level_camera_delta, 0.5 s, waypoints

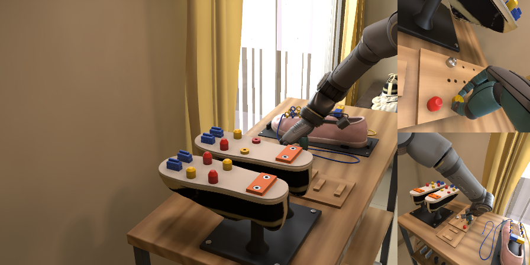R 208 581 1038, 0 100 0, -97 0 -23, 4, tips 13 28 104, 13 53 105, 5 36 60. Base. Camera 612, -2 42 91, 100 6 0

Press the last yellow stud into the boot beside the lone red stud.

R500488500501500500496t502518493i503482493m500500496 B500500500
